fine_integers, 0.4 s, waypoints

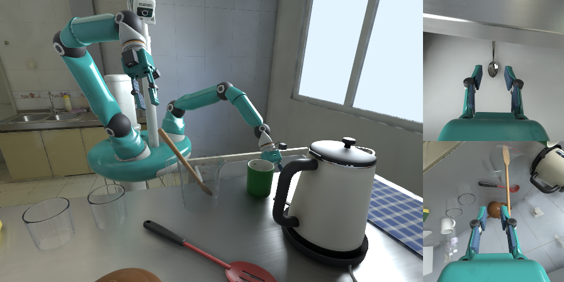R 434 -354 427, 48 -26 -84, 84 41 36, 28. L 728 39 69, 54 -44 -72, -63 -77 0, 45. Camera 859 -737 525, -48 80 -36, 86 51 1
43441,-35375,42652,14535,21100,775,2774,72843,3898,6878,25425,-9083,10303,4548

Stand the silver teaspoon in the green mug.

43428,-35378,42657,14529,21104,787,2773,74489,2627,1876,25362,-9192,10238,4550
